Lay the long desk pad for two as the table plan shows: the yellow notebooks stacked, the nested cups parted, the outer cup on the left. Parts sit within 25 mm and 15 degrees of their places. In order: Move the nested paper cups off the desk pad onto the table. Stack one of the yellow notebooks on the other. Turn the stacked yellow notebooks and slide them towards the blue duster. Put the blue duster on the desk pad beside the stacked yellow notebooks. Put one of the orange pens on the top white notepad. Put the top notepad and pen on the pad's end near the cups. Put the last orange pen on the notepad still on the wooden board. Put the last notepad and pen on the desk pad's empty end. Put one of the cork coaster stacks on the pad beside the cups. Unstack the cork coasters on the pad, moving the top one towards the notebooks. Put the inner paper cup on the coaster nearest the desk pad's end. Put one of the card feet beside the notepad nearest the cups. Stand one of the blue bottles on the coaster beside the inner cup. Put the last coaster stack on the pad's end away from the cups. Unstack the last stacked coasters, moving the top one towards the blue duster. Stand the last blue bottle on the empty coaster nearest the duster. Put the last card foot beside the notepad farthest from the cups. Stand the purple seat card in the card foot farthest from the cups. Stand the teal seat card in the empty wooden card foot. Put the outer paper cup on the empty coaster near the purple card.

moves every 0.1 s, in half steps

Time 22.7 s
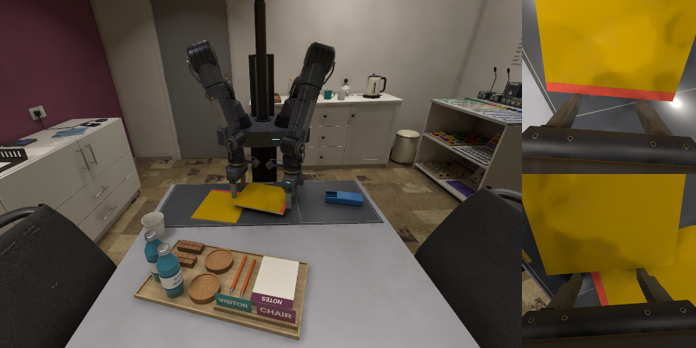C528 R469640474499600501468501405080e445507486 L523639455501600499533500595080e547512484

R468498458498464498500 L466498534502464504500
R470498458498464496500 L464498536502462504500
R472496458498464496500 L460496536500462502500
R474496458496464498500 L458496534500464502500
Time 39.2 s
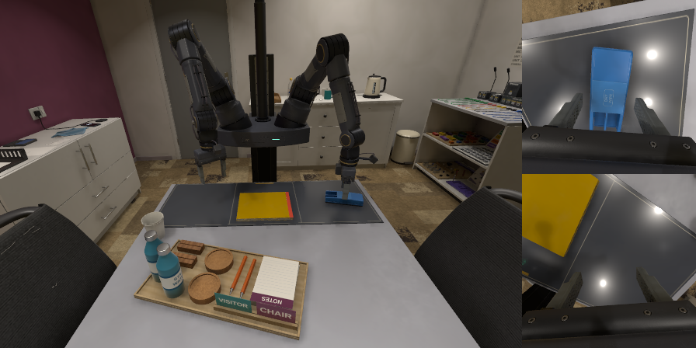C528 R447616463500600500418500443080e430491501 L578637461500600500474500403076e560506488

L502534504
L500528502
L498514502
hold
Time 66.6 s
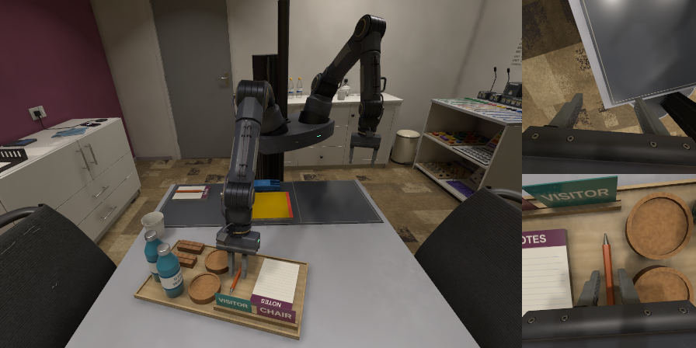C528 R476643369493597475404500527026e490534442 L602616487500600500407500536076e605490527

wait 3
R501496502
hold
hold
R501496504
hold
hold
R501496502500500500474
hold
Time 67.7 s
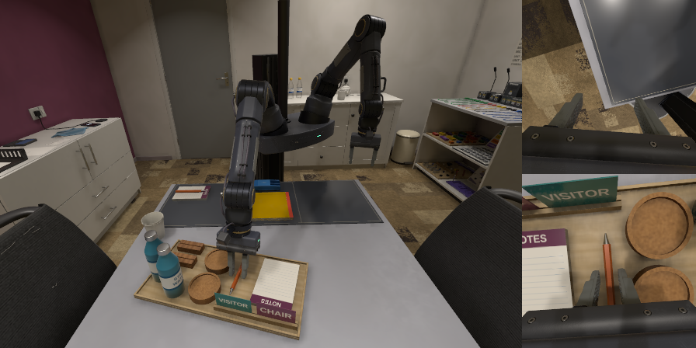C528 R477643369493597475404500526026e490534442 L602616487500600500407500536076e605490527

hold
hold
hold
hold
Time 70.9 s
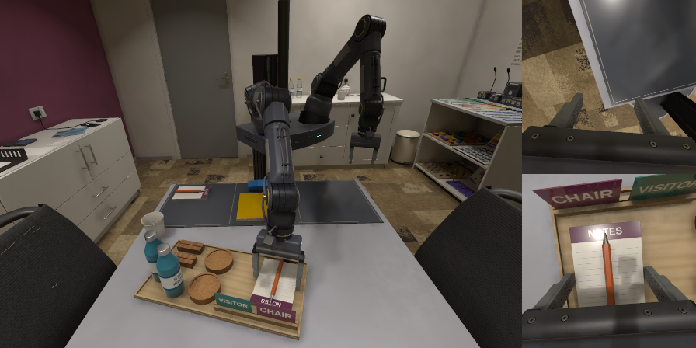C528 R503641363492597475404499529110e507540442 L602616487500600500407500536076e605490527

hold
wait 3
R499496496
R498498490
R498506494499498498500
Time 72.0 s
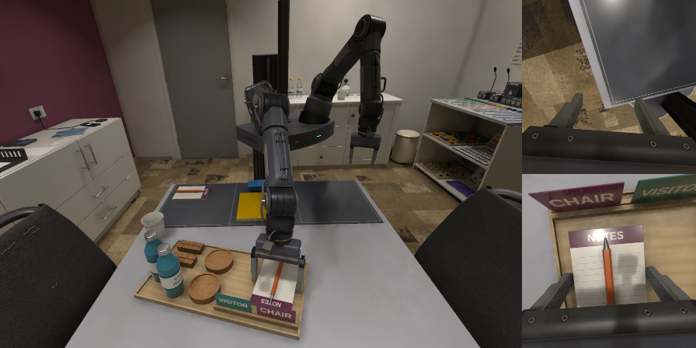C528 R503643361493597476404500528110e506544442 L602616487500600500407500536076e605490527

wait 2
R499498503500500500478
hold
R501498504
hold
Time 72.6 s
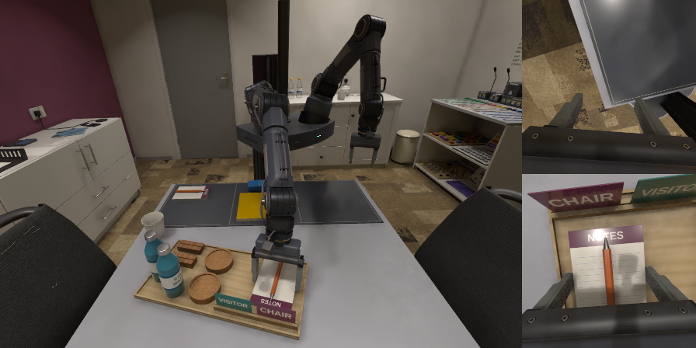C528 R503643361493597476404500528105e505544442 L602616487500600500407500536076e605490527

hold
hold
R501490502
R501480502
R501470504498502501500 L499498503501500502500
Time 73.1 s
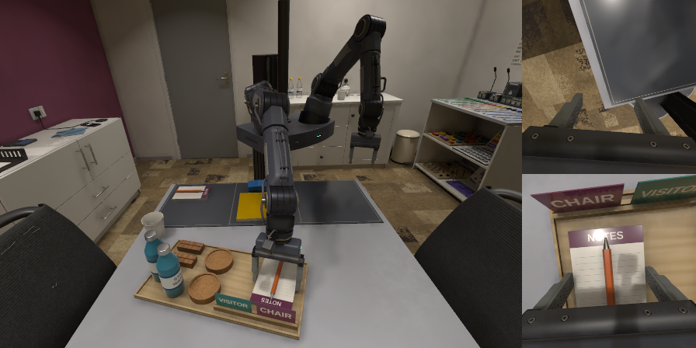C528 R503641361493597476404500528104e506543442 L602616487500600500407500536076e605490527

R507466506498506501500
R521464516500514500500
R536460527500526500500 L500500504
R556460543500538500500 L500498506
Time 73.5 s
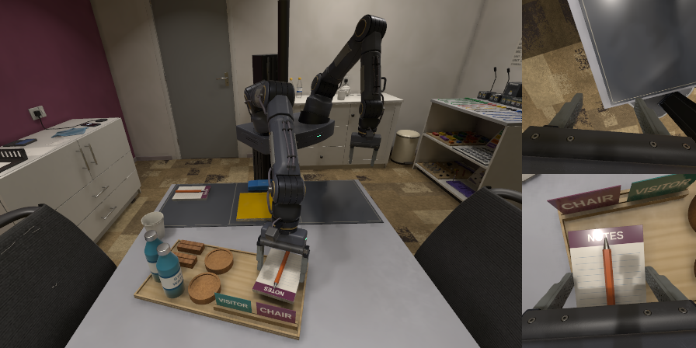C528 R507634364490597476408500539104e511534444 L602616487500600500407499536076e605490527

R571460559500546500500 L501498508
R580466573500548500500 L501498508502500499500
R580472579501544502500 L499498509
R580480583501542502500 L499498509
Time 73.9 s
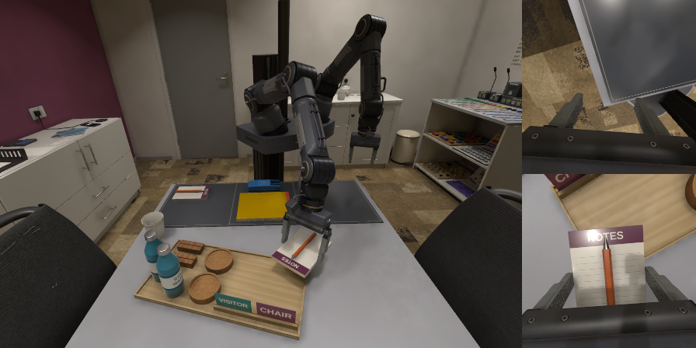C528 R524628378482597481426500567104e528523452 L602616488500600501407499536076e605489527

R576484585500538500500 L500498511
R576490589500534500500 L498498511
R575492592502534499500 L498498511
R573496593502532499500 L499500513
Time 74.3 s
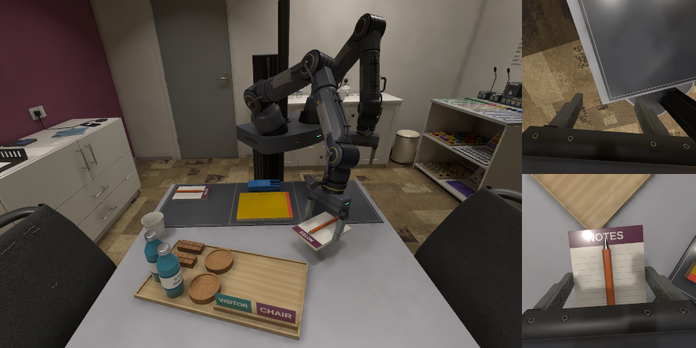C528 R540625397478597486447500585104e544517464 L601616490500600501407499536076e605489528

R570502591500530500500 L499500513
R571506595500530500500 L497498516
R570508596500530500500 L498498518
R568512596500528500500 L496498518
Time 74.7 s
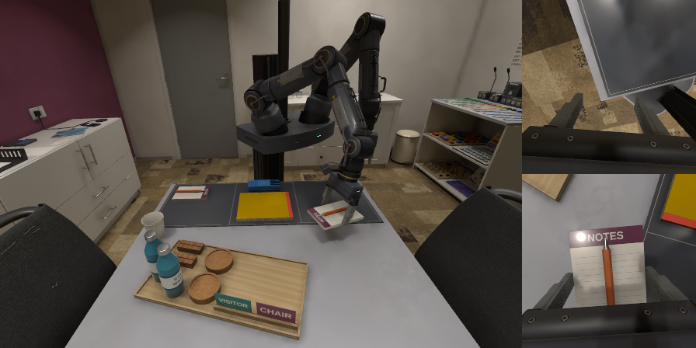C528 R556627417475597491468500595104e556516477 L601616493500600501407499536076e604488529

R564518593500528500500 L496498518
R563524596502528499500 L493500522
R561528597502528499500 L494500524
R553532587500524500500 L493500526498500501500
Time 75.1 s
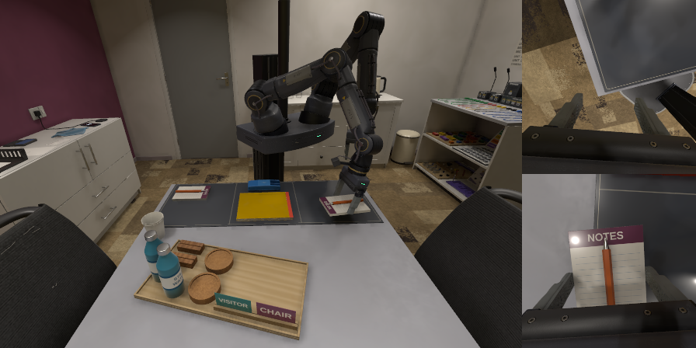C528 R570632437474597497489500599104e565518490 L600616497500600501407499536076e604486530

R543534571500520500500 L493500528
R532534552500516500500 L493500528
R517530530500508500500 L494500524
R510528515 L495500517
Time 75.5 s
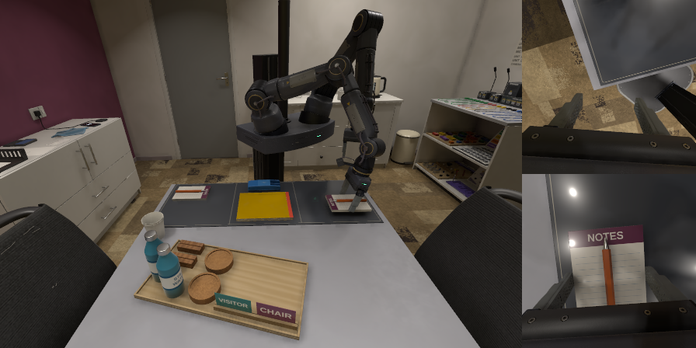C528 R577640449473596500501500600104e570524496 L599616503499600500407499536076e603485532

R501524504
R498518501499502498510 L499498503
R498508501
hold
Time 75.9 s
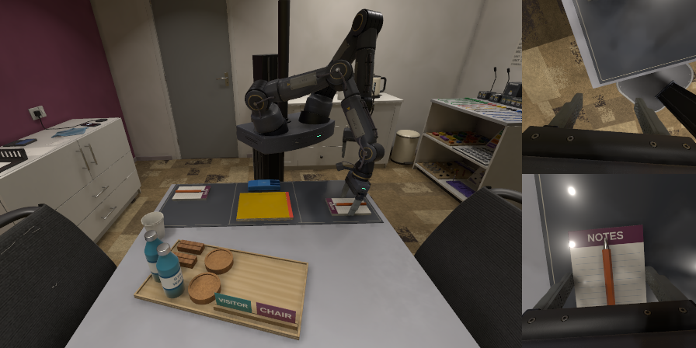C528 R577644449474597500501500600108e571527496 L599616504499600500407499536076e603485532

hold
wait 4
R498500501
R496500500
hold
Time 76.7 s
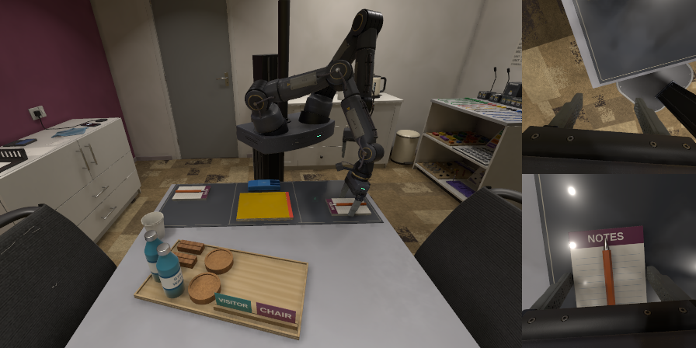C528 R577644449474597500501500600110e571527495 L599616504499600500407499536076e603485532

R498498501
hold
R501496502
R498478501
R496458500500498500500e495472508
R487454494502492499500e492468507
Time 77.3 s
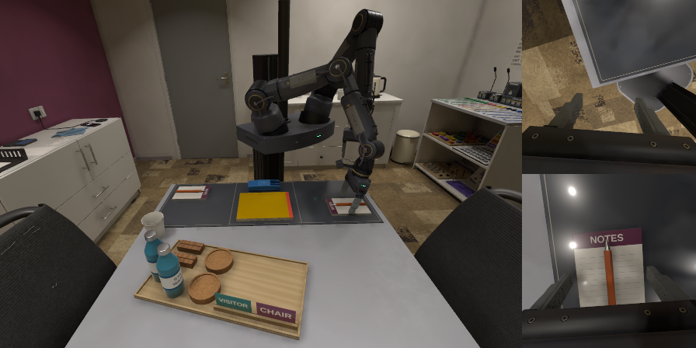C528 R577639449474597500501500600110e570524497 L599616504499600500407499536076e603485532

R472460483502486499487e486466497
R444464463499482498500e474460476
R418466445499480498500
R397470436500482500500
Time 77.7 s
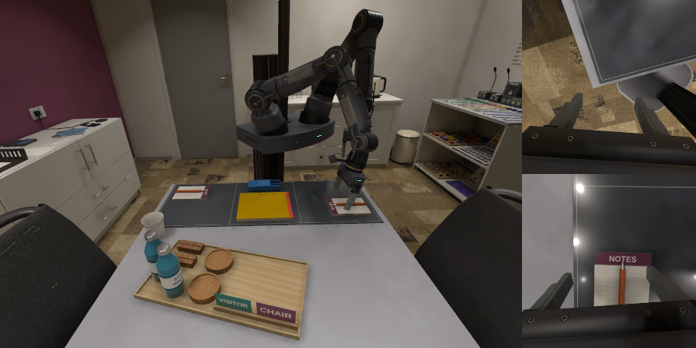C528 R566632442476597497488500599103e565515492 L599616504499600500407499536076e603485532

R390474432500486500500
R385478432499488498500
R388480433499490498500
R384484430501492497500
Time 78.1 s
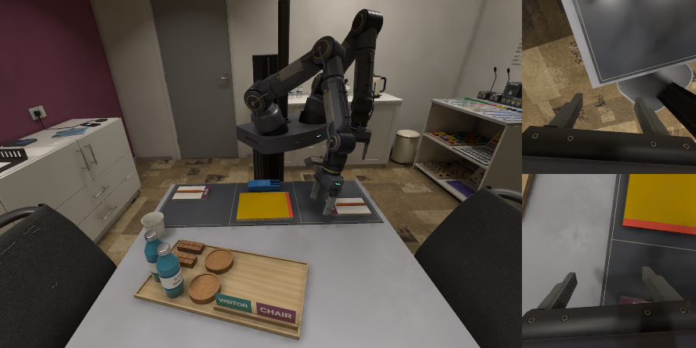C528 R542627427477597495479500598097e552508478 L599616504499600500407499536076e603485532

R385488432501492497500
R386492434500492496500
R388494435500490496500
R387500437500488496500
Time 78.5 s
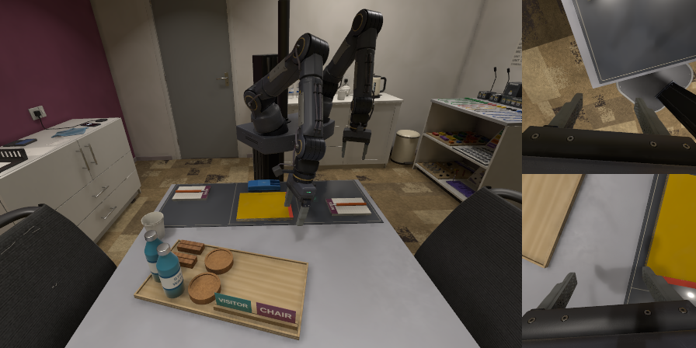C528 R517625411480598495472500596097e534506464 L599616504499600500407499536076e603485532

R388506439502488493500
R383512437503486490500
R388516439502482489500
R384520441504480488500
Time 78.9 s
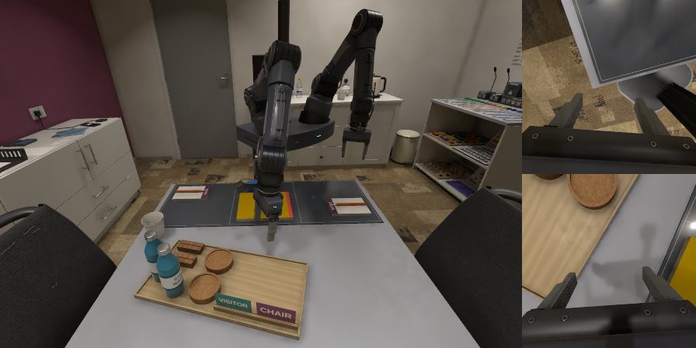C528 R492628397487599495461500592097e511511451 L599616504499600500407499536076e603485532

R390522445504480488500
R393526446506480487500
R404526453507480489500
R422520463504484492500
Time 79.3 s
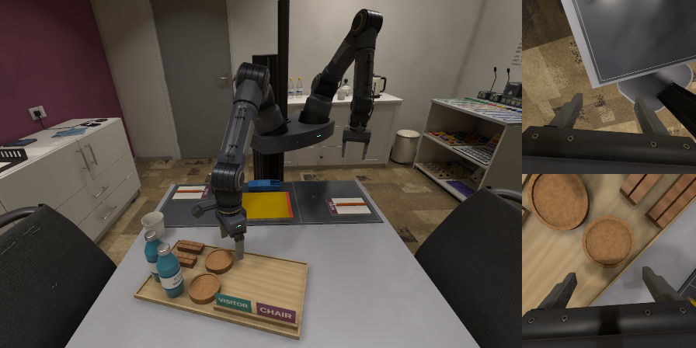C528 R469634386497600499448499585097e489525445 L599616504499600500407499536076e603485532

R445514473502490493500
R474506488500494496500
R491500499
hold
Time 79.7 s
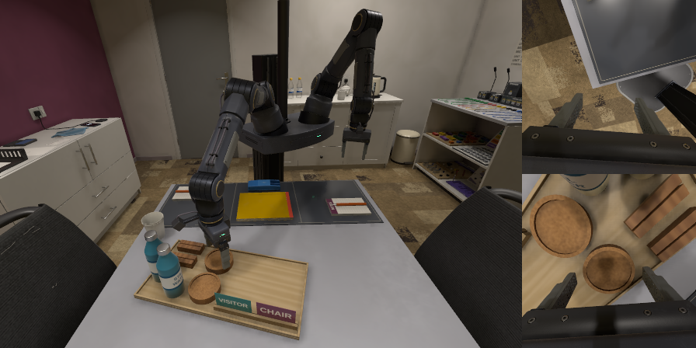C528 R461636382500600500443500582097e482533444 L599616504499600500407499536076e603485532

hold
hold
hold
R503496503
hold
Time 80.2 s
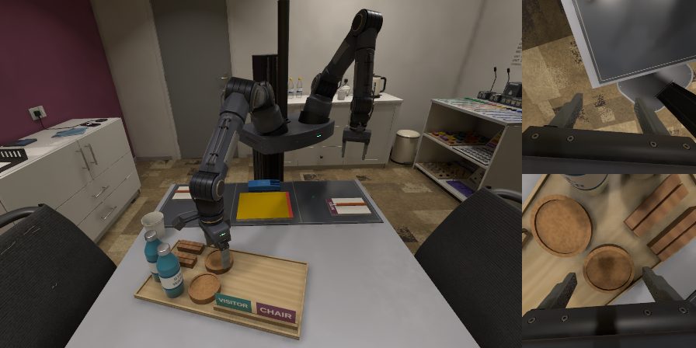C528 R462636382500600500443500582097e482533444 L599616504500600501407499536076e603485532

hold
hold
R501516504
R501534504
R501538502
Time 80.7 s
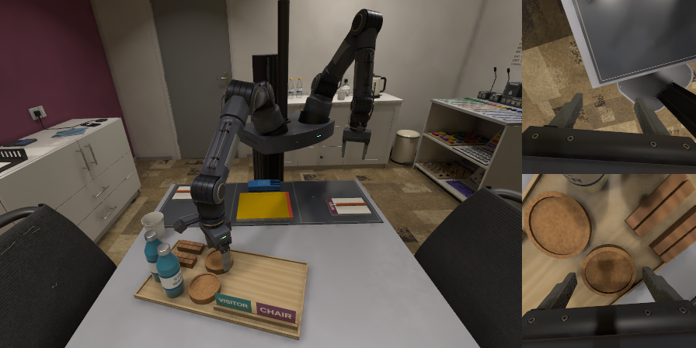C528 R462640382500600500443500582097e482536443 L599616504499600501407499536076e603485532

R501526502
R501512502
hold
hold
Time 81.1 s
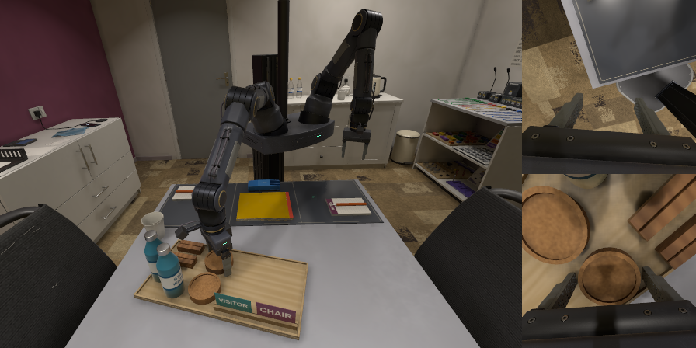C528 R462644382500600500443500582097e482539443 L599616504499600501407499536076e603485532

R499498503500500500471
hold
R501498504
hold
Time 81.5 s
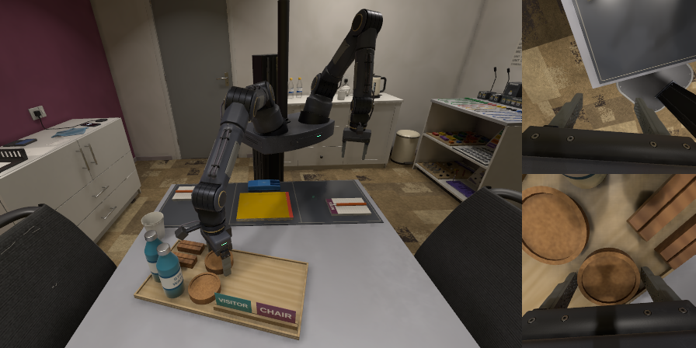C528 R462644382500600500443500582086e481539443 L599616504500600501407499536076e603485532

R501496502
hold
R501494502
R501486502
R500474504
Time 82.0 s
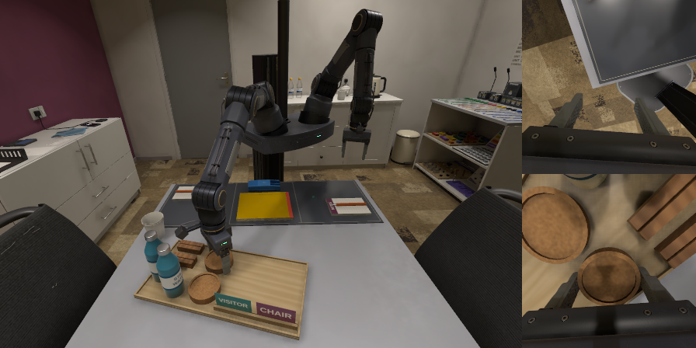C528 R462643382500600500443500582083e482538443 L599616504500600501407499536076e603485532

R497464510
R493458515
R479454535500498500500
R466452557500496500500
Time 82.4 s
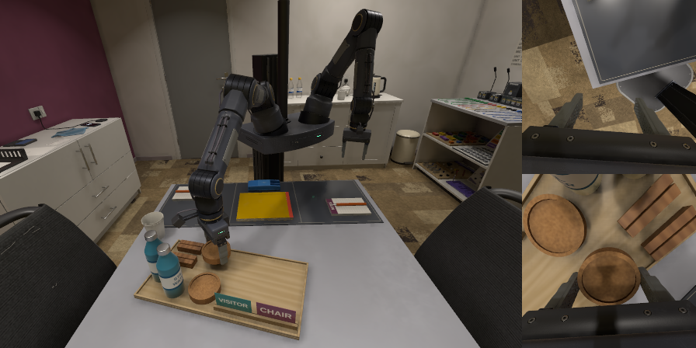C528 R459635386500600500443500582083e481528445 L599616504499600501407499536076e603485532

R451460576
R440468591500498500500
R434482597500496500500
R434490597
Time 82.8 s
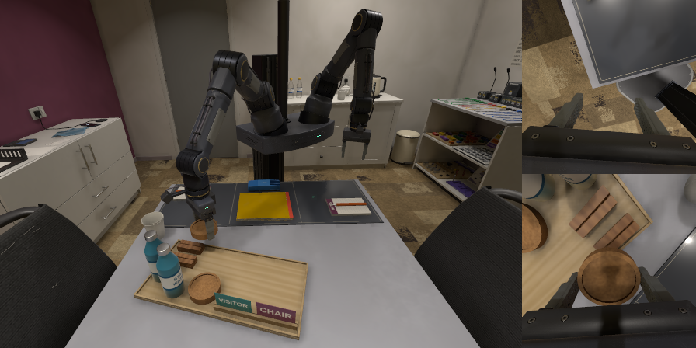C528 R447628403500600499441501580083e473513452 L599616504499600501407499536076e603485532

R430498598
R431502596502498499500
R429508597
R430512592500498500500
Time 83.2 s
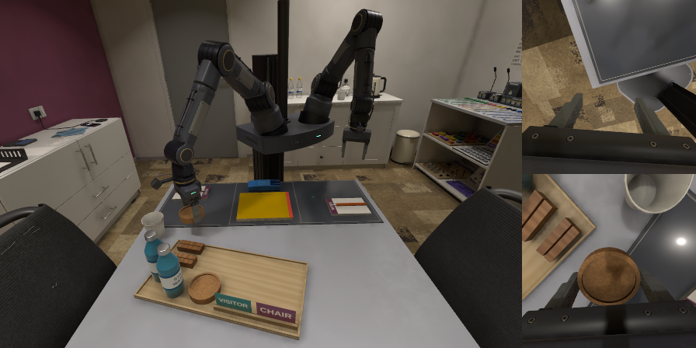C528 R432629424500600500440500580083e462507460 L599616504499600501407499536076e603485532

R428518593501496502500
R429524586
R436534569500498500500
R444540555500496500500
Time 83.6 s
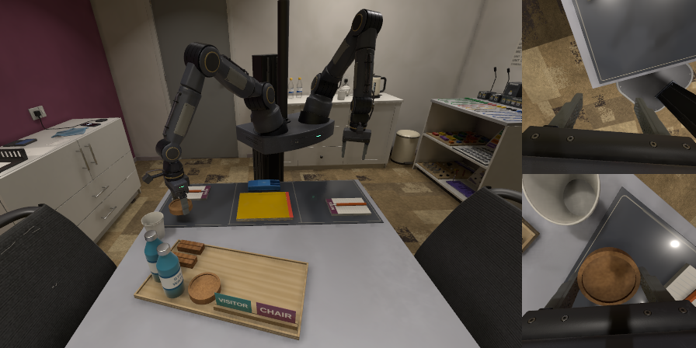C528 R417635442500600500438500578083e450510466 L599616504499600501407499536076e603485532

R462536531
R480532516
R492528507
R500522504498500501514
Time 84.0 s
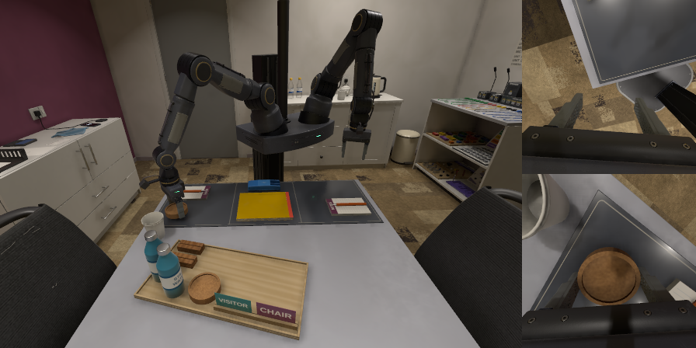C528 R411643446500600501437500577083e444516467 L599616504499600501407499536076e603485532

R501514502
hold
R501498502500500500500
hold
hold
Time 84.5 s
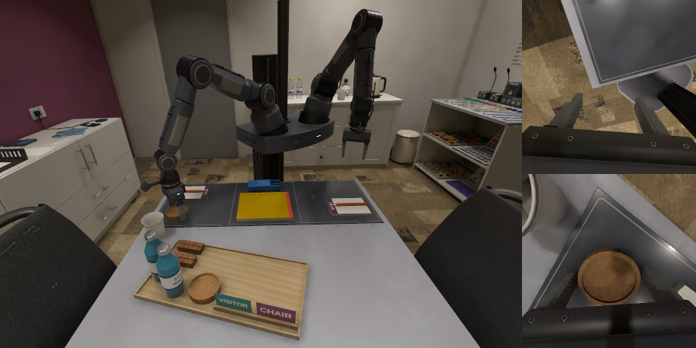C528 R411645446500600500437500577097e443517466 L599616504500600501407499536076e603485532

hold
hold
R499498503
R498498501
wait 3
